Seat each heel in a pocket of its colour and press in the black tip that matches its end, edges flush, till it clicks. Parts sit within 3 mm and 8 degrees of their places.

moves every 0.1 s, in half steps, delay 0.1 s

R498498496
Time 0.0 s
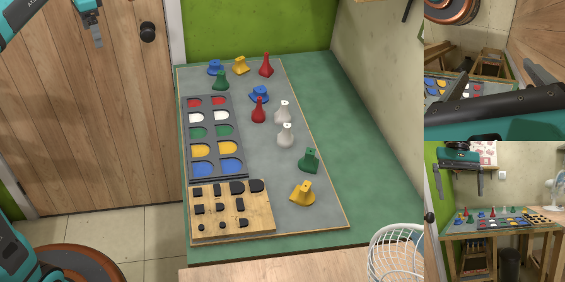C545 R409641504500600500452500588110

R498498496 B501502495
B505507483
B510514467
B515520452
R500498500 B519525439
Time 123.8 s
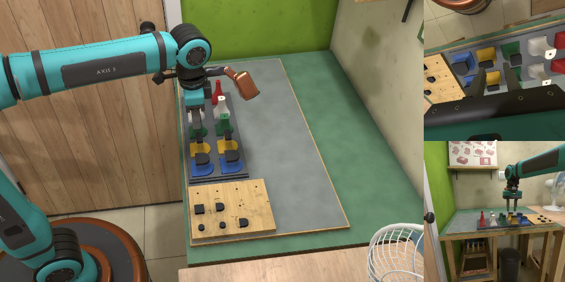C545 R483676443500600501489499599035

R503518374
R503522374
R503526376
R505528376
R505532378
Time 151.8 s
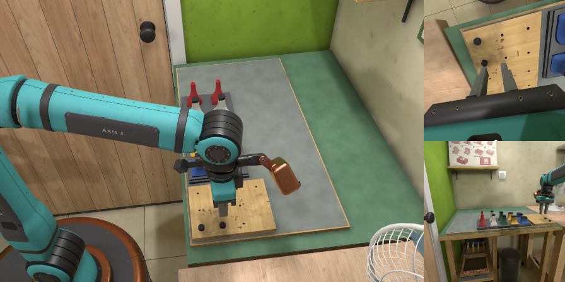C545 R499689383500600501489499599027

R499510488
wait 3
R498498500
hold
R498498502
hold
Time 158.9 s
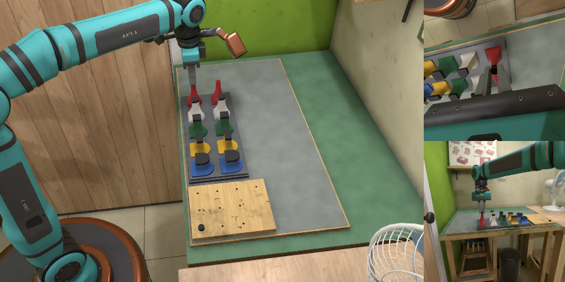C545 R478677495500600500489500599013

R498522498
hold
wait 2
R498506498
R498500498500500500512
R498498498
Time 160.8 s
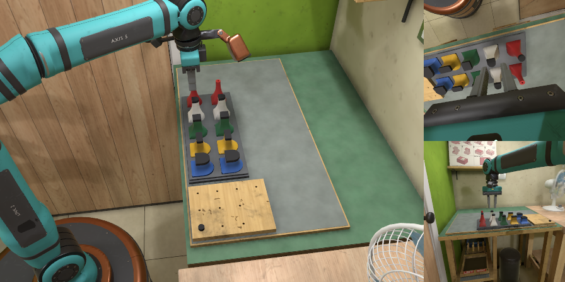C545 R480669474500600501489499599025

R507514370
R507518372
R507522372
R507522372
R507522372
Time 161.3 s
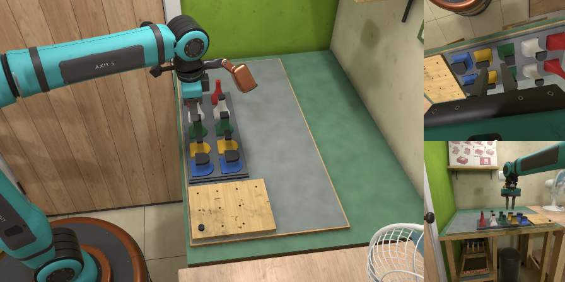C545 R482673445500600501489499599025

R507524372
R509524372
R509526372
R509526374
R507528374
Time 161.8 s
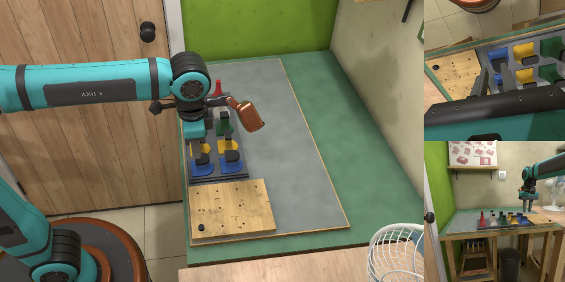C545 R484679417500600501489499599025

R507528374
R507528374
R507532378
R506534386
R505534410
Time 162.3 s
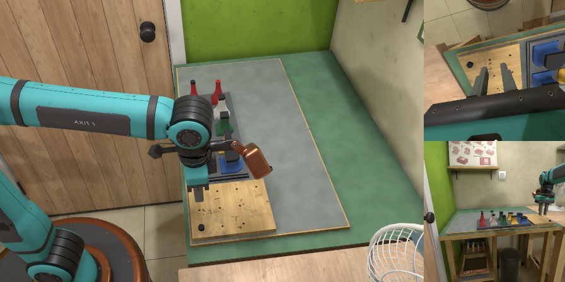C545 R485686389500600501489499599025

R504532438
R502522468
hold
R498500498
hold
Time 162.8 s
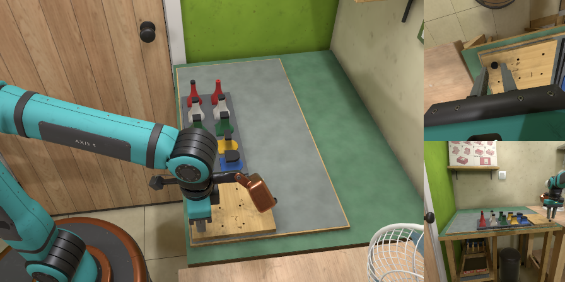C545 R486691378500600501489499599025

hold
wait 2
R500498502
hold
hold
R498498502
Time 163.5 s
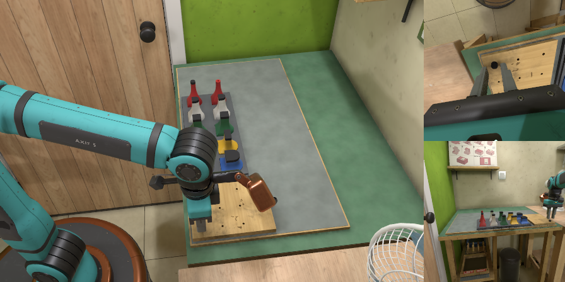C545 R486691379500600500489500599025

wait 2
R498510500
R496520500
R496526500
R498522500
R498514500
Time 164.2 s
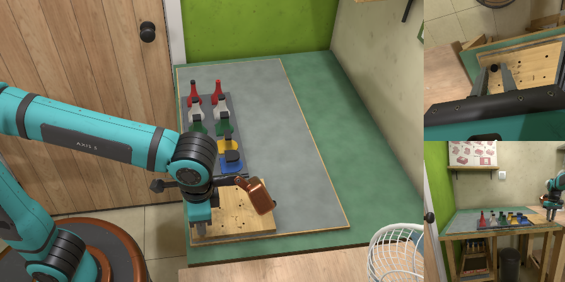C545 R486695379500600500489500599025

hold
hold
R498496500500500500474
hold
hold
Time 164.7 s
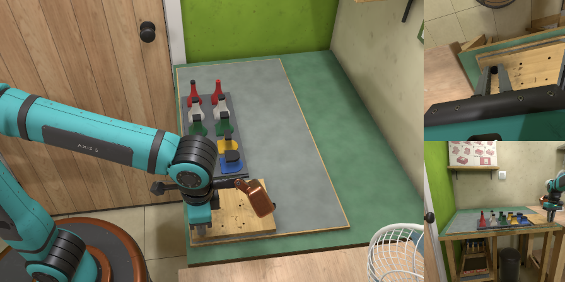C545 R486696379500600500489500599013

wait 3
R498472500
R498448506
R500434528
R503442556
R507454589
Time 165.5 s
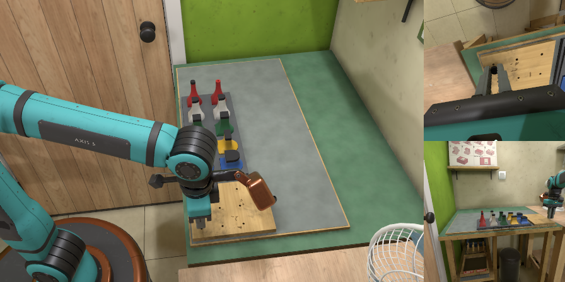C545 R486688381500600500489500599013

R510464613
R511470629
R510474633
R510476633
R508478633
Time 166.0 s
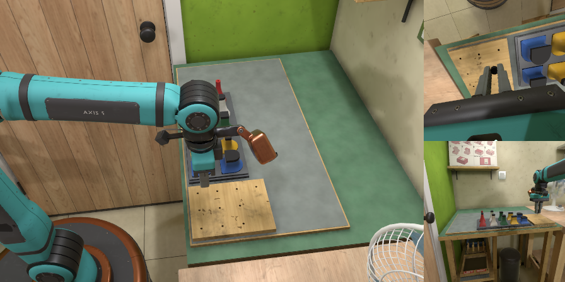C545 R489680407500600499489501599013

R510478633
R510478635
R512480633
R510480635
R510480633
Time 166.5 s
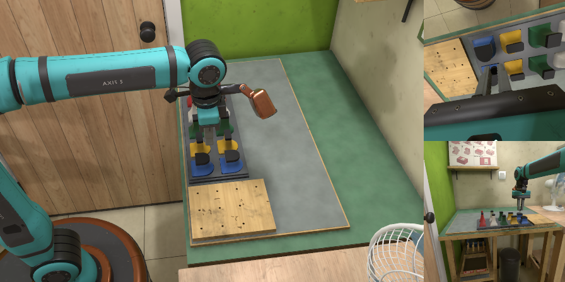C545 R491676434500600499489501599013

R510480633
R510482633
R512484635
R512486635
R510488633
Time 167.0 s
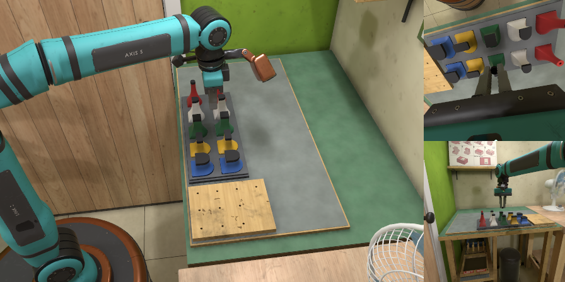C545 R495672468500600500489500599013

R511492631
R509498625
R508508601
R506516570
R502512534
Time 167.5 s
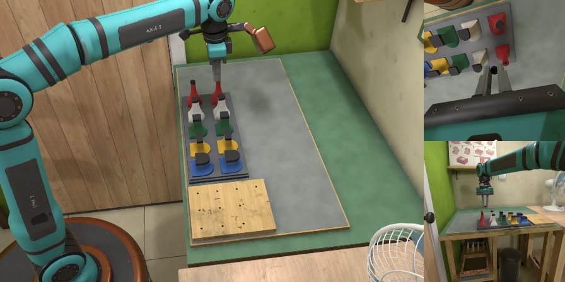C545 R497671495500600500489500599013

hold
R498498500
hold
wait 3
R498498496
R498496496
